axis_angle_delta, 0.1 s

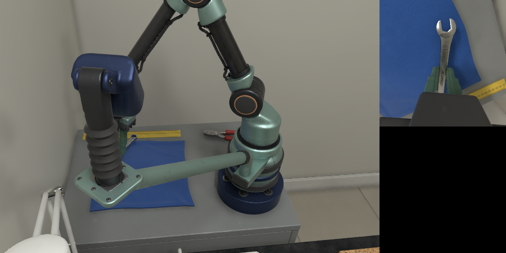R 344 152 54, 9 4 -99, 97 21 10, 13. Camera -267 636 728, 47 -63 -61, -79 -62 3

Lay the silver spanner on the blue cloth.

position: 0.0 -1.3 -2.5; rotation: -0.04 0.04 -1.00 2.7; gripper: 0.0
